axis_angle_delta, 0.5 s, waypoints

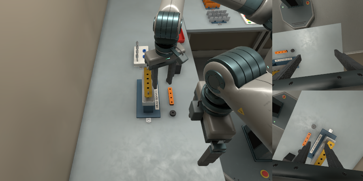R 579 15 171, 0 0 -100, 94 35 0, 52. L 504 274 247, 0 0 -100, 0 100 0, 128. Base. Camera 647 477 729, 5 -61 -79, -100 -1 -5

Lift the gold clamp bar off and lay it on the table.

right position: 5.6 -4.9 -2.8; rotation: 0.00 0.00 -1.00 20.5
left position: 0.0 0.0 0.0; rotation: 0.74 -0.68 0.02 0.1
base: 0.0 0.0 0.0
